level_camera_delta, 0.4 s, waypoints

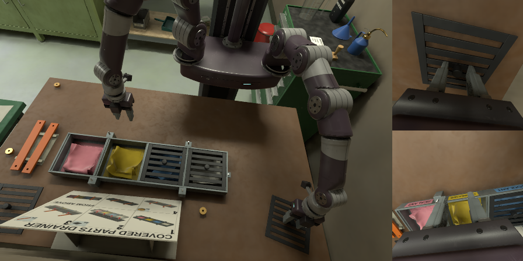R -234 666 469, 0 100 0, 100 0 -9, 42. L 430 788 102, -8 98 -19, 94 1 -35, 39. Base. Camera 812, 7 85 53, 100 -8 0

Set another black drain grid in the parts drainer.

R500500500 L500501499499500500498 B500500500
